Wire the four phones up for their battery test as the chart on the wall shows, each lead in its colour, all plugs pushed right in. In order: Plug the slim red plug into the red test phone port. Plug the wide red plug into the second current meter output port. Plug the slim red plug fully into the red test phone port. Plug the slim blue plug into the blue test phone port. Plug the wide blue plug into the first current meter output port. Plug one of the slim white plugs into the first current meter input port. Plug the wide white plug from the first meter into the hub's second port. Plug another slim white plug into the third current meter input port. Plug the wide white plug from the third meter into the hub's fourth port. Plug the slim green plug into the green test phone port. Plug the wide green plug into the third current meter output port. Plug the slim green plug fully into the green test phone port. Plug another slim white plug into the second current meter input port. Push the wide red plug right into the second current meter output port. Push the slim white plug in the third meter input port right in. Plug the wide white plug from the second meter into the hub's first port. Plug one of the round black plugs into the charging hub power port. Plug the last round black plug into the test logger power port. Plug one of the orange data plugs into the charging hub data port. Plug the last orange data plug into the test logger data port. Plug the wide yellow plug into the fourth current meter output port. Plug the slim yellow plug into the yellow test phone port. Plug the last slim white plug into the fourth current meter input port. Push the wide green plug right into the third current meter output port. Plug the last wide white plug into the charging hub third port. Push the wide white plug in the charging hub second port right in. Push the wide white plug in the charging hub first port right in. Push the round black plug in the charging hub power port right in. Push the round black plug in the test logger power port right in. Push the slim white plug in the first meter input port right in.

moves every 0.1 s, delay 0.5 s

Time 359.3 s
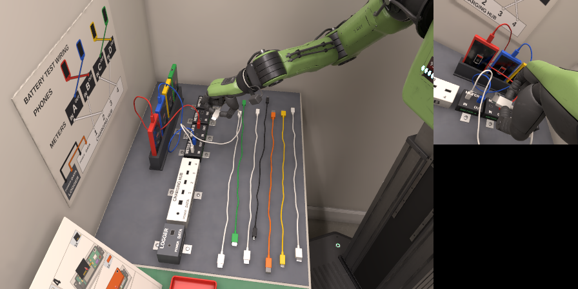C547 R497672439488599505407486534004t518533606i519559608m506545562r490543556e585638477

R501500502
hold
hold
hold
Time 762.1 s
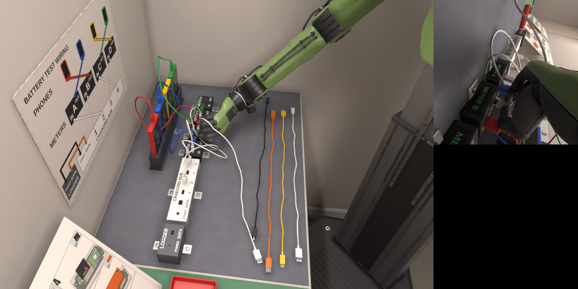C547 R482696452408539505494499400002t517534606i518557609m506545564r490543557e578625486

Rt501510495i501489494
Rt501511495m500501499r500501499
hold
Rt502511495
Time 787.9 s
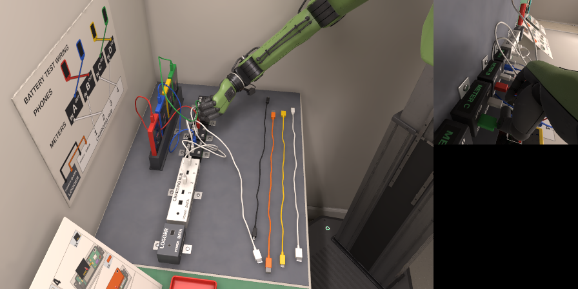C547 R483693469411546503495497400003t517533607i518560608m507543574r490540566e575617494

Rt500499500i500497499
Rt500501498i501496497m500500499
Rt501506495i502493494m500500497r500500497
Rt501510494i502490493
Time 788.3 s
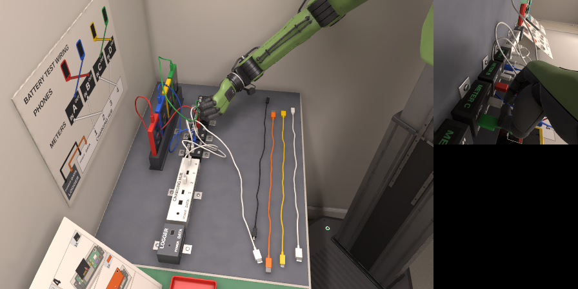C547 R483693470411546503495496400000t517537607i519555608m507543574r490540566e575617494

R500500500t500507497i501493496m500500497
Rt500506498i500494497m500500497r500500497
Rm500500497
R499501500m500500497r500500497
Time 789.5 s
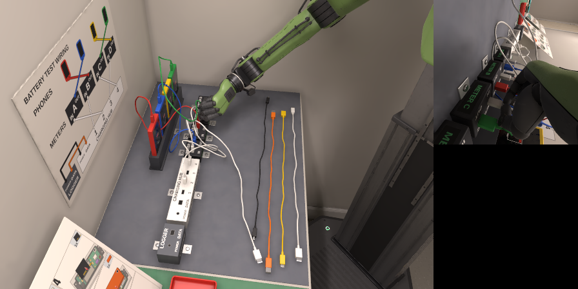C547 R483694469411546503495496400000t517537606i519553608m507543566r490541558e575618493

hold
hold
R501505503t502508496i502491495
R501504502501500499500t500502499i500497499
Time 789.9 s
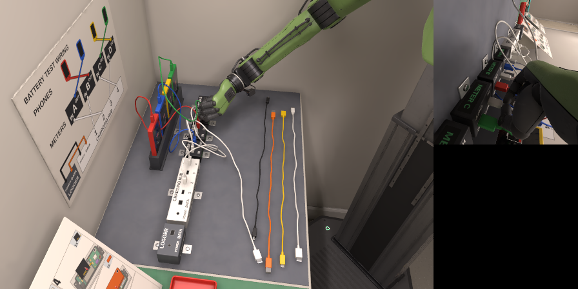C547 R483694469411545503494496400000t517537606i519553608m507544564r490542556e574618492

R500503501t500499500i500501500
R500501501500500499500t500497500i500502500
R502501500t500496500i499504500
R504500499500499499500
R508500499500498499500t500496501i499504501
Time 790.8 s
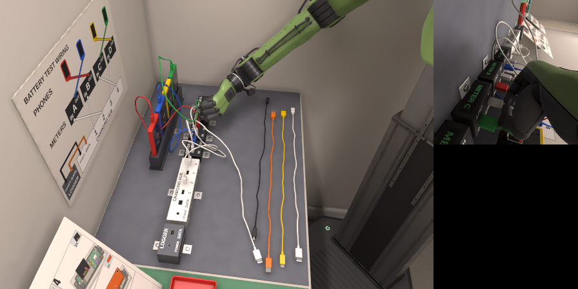C547 R483694469411546503495496400000t517536606i519554608m507545563r490543556e575618493

Rm500499507r500498506
Rm499500505r500499505
hold
R502500498t500495500i499505500r500500502
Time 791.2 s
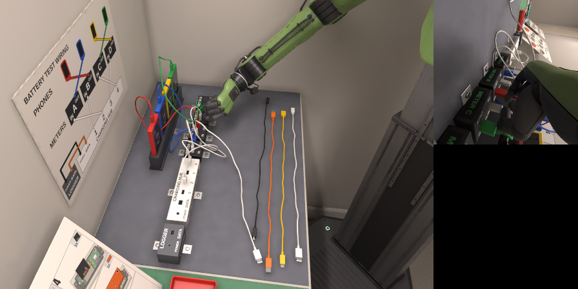C547 R487694469412548499499496400004t517533606i518558609m507545563r490543556e577616495

R509501490496499499500t500493500i499507500m500500502
R518503481490499497500r500500501
R531505475483500494500
R541505473477500491500
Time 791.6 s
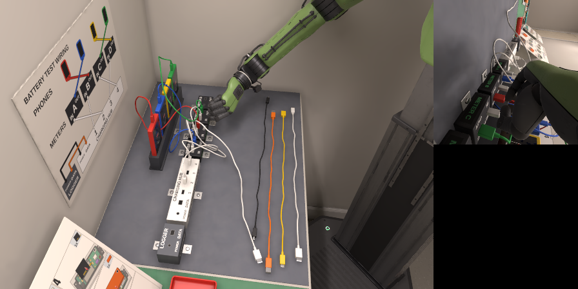C547 R490693468413549496502496400001t518535606i518560608m507543571r490540564e578614497

R547503477474500489500
R548501483474500487500
R547498487474499487500
R547496490475499487500
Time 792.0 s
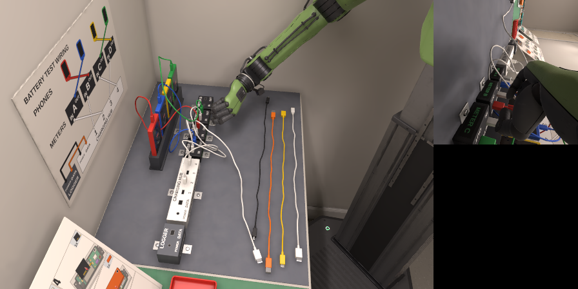C547 R494694464414550492502489401010t517529606i517566608m506543574r490540566e580615496

R547495492475499486500
R547492494475499485500
R547490496475498485500
R546488498476498485500
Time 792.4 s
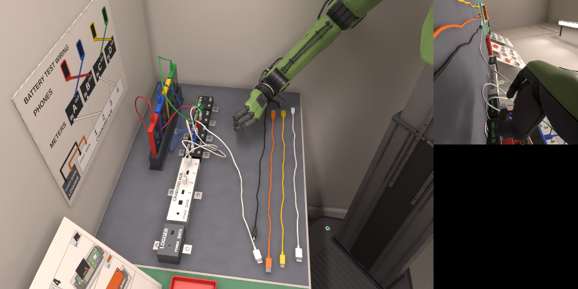C547 R513696454422557473497454411012t518528606i517567608m506543574r490540566e590619493

R546486499476497485500
R546484500476497485500
R546483501476496485500
R545482503476496485500
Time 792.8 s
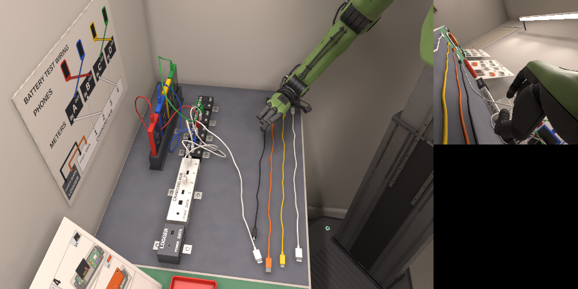C547 R534694449435558450486427434012t518528606i517567608m506543574r490540566e600621491

R544481504476495484500
R543480504476495484500
R542479504477494484500
R541479504477494484500
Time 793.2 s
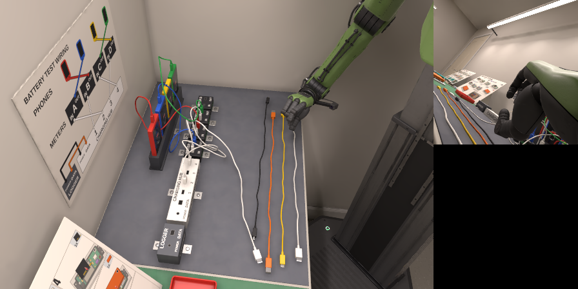C547 R554688447449549429469413462012t518528606i517567608m506543574r490540566e609621489

R538479504477494484500
R535480504477493484500
R530481502478493483500
R525484499479492481500
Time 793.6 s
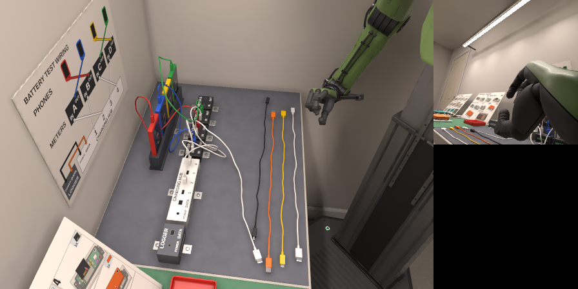C547 R574680448464530412450414491012t518528606i517567608m506543574r490540566e618620486

R513491493482493479500
R500499487485493478500
R481509479492495479500
R465518472499497482500
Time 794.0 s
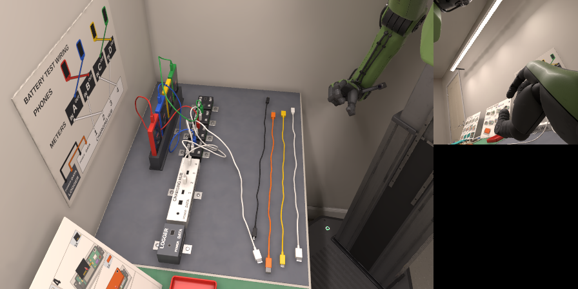C547 R592670449477506403431429512012t518528606i517567608m506543574r490540566e626618484

R456523470506499485500
R454524471510500488500
R455523473513501491500
R456522473515501493500
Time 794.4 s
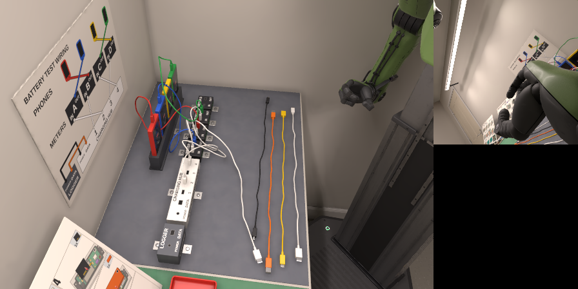C547 R598665447485485402411458520012t518528606i517567608m506543574r490540566e632616481

R457520474517501494500
R458518476518501495500
R459517478519501497500
R461515479520500497500
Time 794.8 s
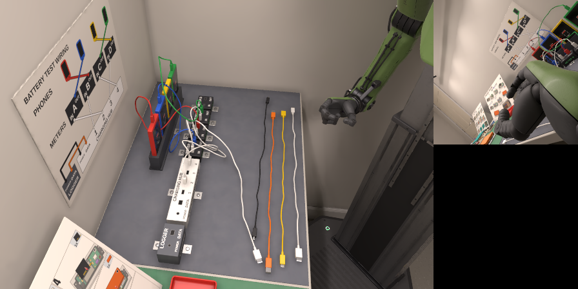C547 R581674435485492402404479517012t518528606i517567608m506543574r490540566e630618481

R464511481520500497500
R466509483520500498500
R468507486520499498500
R469505487520499499500
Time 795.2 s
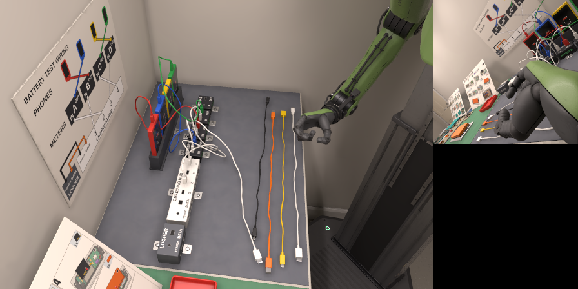C547 R562683424484516403402485514012t518528606i517567608m506543574r490540566e625620482

R471502490521499499500
R474500492521498499500
R482499495516499499500
R489499497510499499500
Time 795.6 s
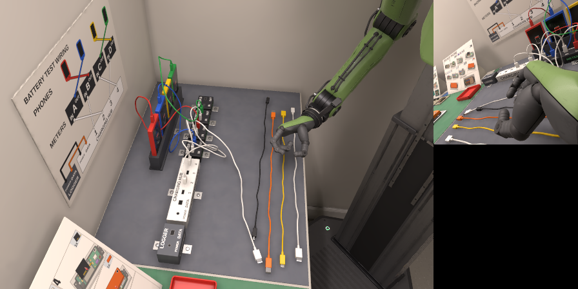C547 R546689417485543411402485509012t518528606i517567608m506543574r490540566e619622484

R495499499505499500500
R498500499502500500500
hold
hold
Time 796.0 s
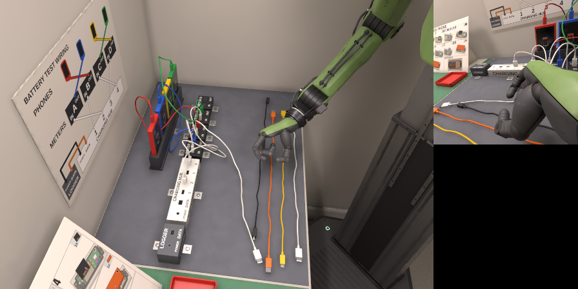C547 R534691413488568428401485502012t518528606i517567608m506543574r490540566e612623485

hold
hold
hold
hold
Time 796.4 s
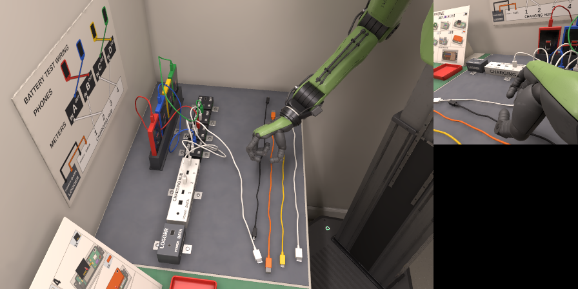C547 R531691413489575434401486500012t518528606i517567608m506543574r490540566e610624485

R500501500
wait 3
B500500504
B500500514
B500500528
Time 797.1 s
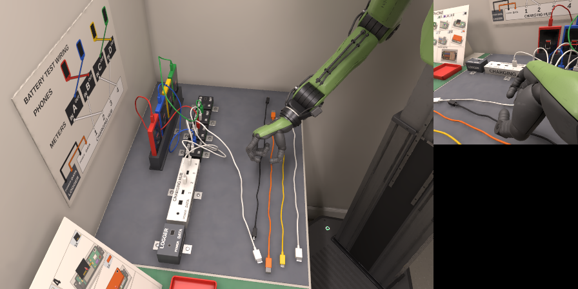C547 R531691413489575434401486500012t518528606i517567608m506543574r490540566e610624485

R499499499 B500500542
B500500555
R500500499 B500500565
B500500571
B500500573
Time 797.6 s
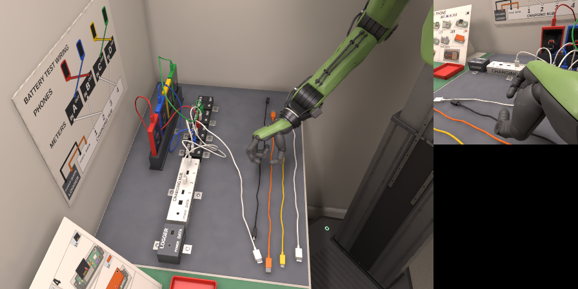C547 R531691411491575434401486498012t518528606i517567608m506543574r490540566e609624484

B500500573
B500500571
B500500564
B500500555
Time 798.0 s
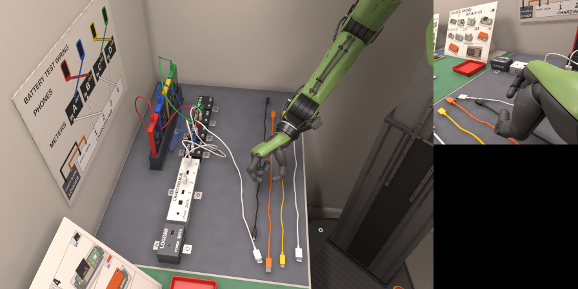C547 R532691394502575433403486481012t518528606i517567608m506543574r490540566e598624480

B500500543
B500500529
B500500514
hold
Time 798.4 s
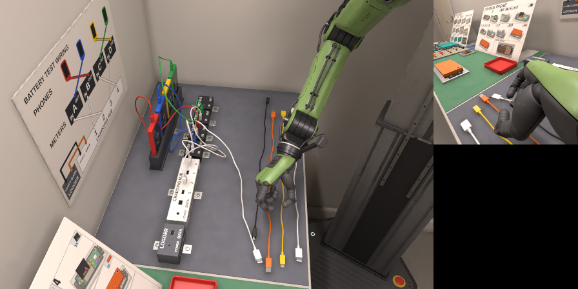C547 R537691373516575435409486461012t518528606i517567608m506543574r490540566e583624472

hold
R493504500503502499500 B500500500
R484508499505504497500
R472508495508506498500
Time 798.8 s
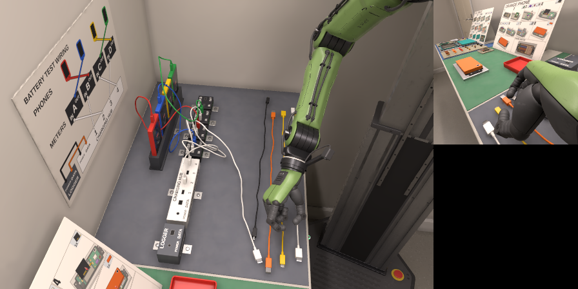C547 R542691363523575438414486451012t518528606i517567608m506543574r490540566e575624465

R464507492510507499500
R462511490510509500500
R466517490509510499500
R479518492506508498500
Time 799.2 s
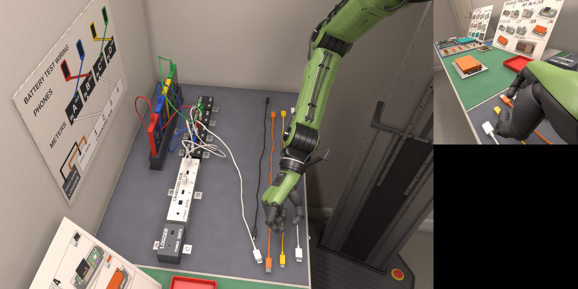C547 R540692363523576439413488452012t518528606i517567608m506543574r490540566e574625464

R492516496503506498500
R498510499502503498500
hold
R499500500500500500500
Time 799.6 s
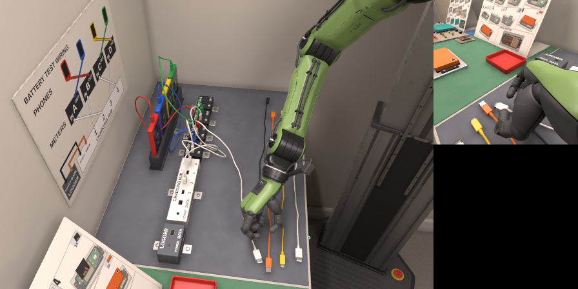C547 R525697360519583447408496461012t518528606i517567608m506543574r490540566e565627459

hold
R500500499
R501501498
R501503497
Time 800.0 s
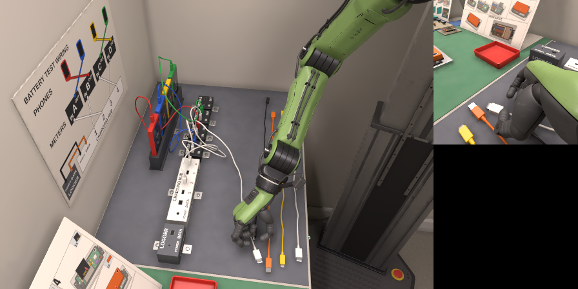C547 R522702359517585450405500468012t518528606i517567608m506543574r490540566e565631452

R501504496
R501504495
R500504495
R500504496
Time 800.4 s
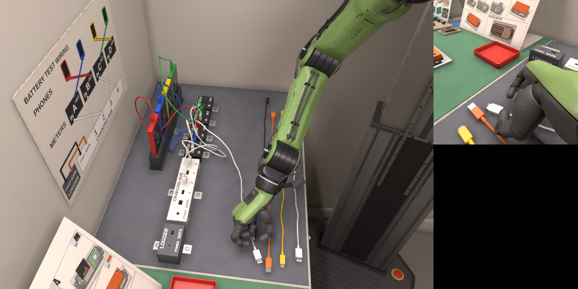C547 R521703359517585450405500468012t518528606i517567608m506543574r490540566e565631452

R501504497
R501505498
R500506499
R500506500
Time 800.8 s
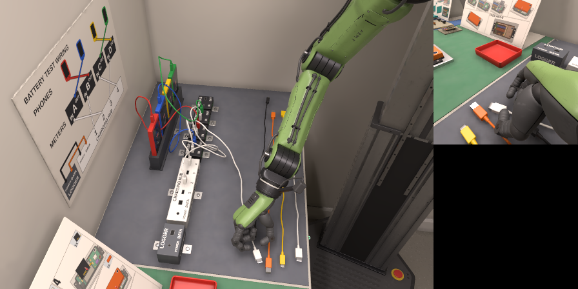C547 R522704357517585450405500468012t518528606i517567608m506543574r490540566e566633450

R500505500
R500505500
R500505500
R500505500
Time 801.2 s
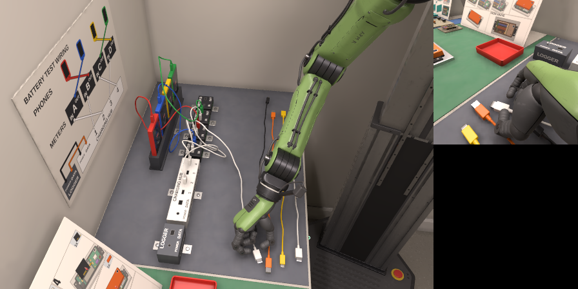C547 R522706356517585450405500468012t518528606i517567608m506543574r490540566e567634448

R500504500
R500504501
R500500500500500500500i500499500
hold
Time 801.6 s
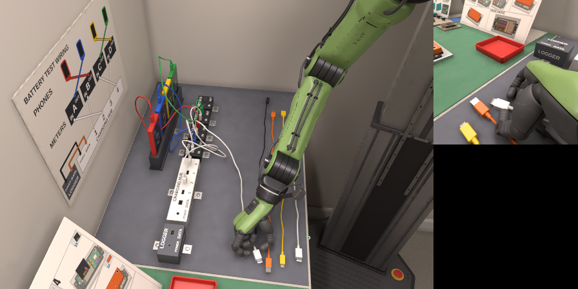C547 R522709356517585450405500468012t518528606i517567608m506543574r490540566e567635446

Rt499499500
hold
hold
Rt499498501
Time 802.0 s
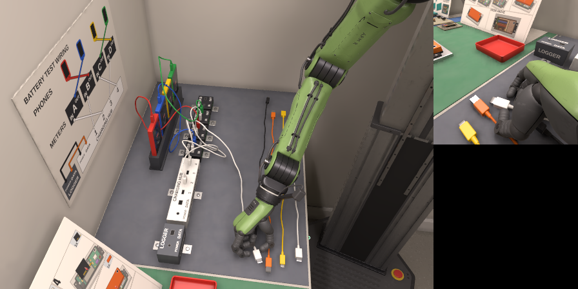C547 R522709356517585450405499467012t518528606i517567608m506543574r490540566e568635446

hold
Rt500504501i501495500
Rt500504500
Rt500504500i501495500
Ri500495500
Rt500503499i500495500
Ri500495500
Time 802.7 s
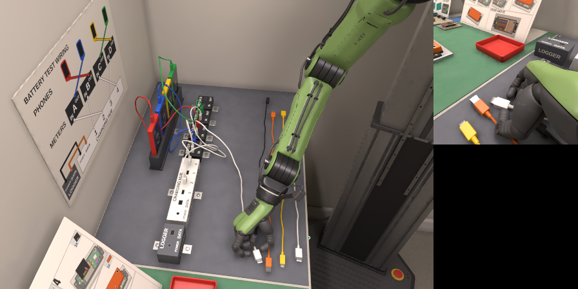C547 R522709356517585450405500467012t517528606i517566608m506543574r490540566e568635446

Rt500504498i501496498m500500499
Rt501512495i502489494m500500497r500500497
Rt502519490i504483489
Rt501518491m500500497r500500497
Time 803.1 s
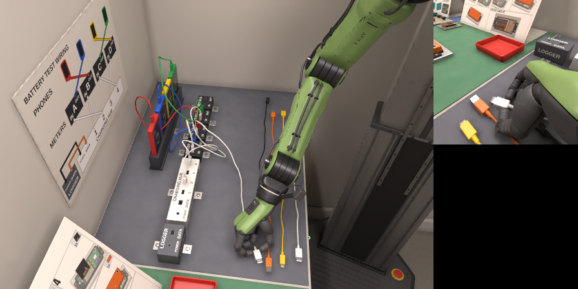C547 R522709356517585450405500468006t518530607i518561608m506543574r490540566e568635446

Rt502519489i504482488m500500497r500500497
Rm500500497
Rt502519489m500500497r500500497
Ri504481488m500500497r500501497
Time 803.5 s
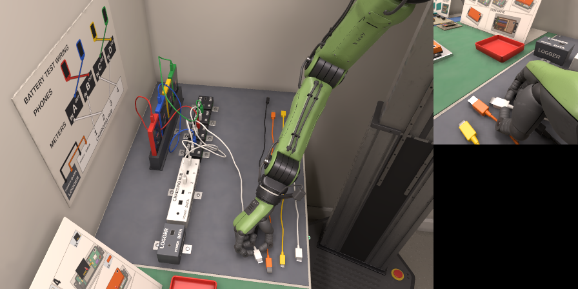C547 R522709356517585450405500468004t518532607i518558608m506543573r490540566e568635446

hold
Rm500500497r500501497
hold
R499494501501497503500
R498485503501493507500t501520489m500501498r500501499
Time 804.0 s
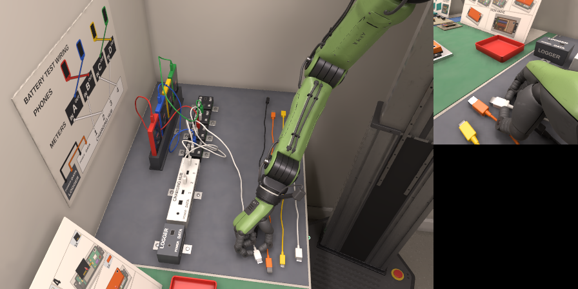C547 R522709356517585450405500467004t518532607i518559608m506543568r490540561e568635446

R498482507504487511500t501517490i503483489
R498484510507483515500t500513494i502487493m500501498r500501499
R498488510510481518500t500510495i501490494m500501498r500501499
R497491508511481519500m500501499
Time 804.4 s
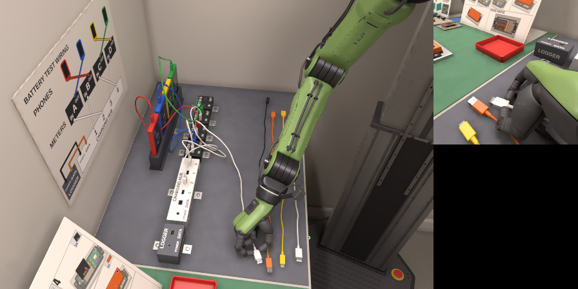C547 R522709356517585450406499467004t518532607i518558609m506543565r490541557e568635446

R496492506512481519500i502489494
R495492505511481519500
R493490503511482519500
R492488501511482519500
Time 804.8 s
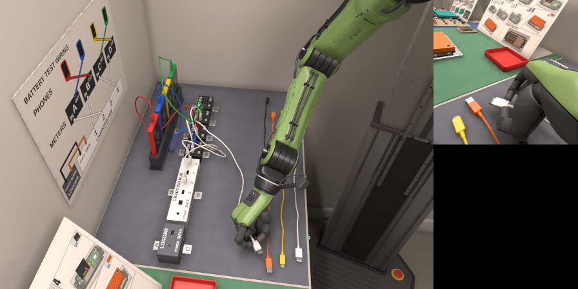C547 R520702360510591460416486448004t518532607i518559609m506544563r490543556e564631452

R491486498511482520500
R490483495510482520500
R488478490509482520500
R488473487508482521500
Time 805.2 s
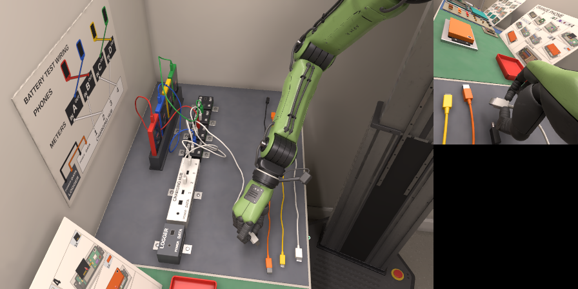C547 R518699363492597476440476424004t518532607i518559609m506545562r490543555e561628455

R488467483507482522500
R488461480506483522500
R491463481503486518500
R495472485502490513500
